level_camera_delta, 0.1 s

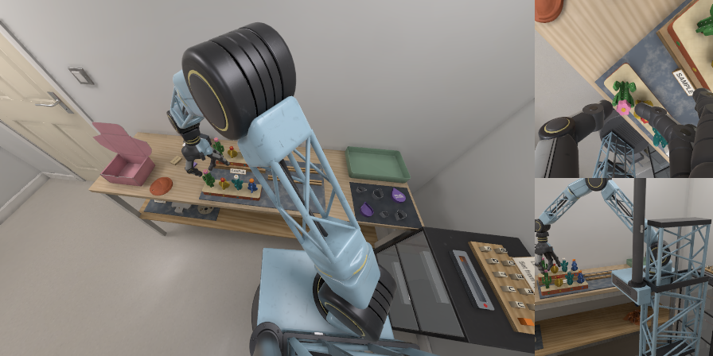R -296 657 529, -1 100 -2, 78 2 63, 32, tips 0 -29 176, 30 105 171, 0 27 178, -30 106 171. Camera 1650, 0 81 59, 100 0 0

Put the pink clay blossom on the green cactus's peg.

R500493500500500500503t500499500i500516489m500501500r500516489
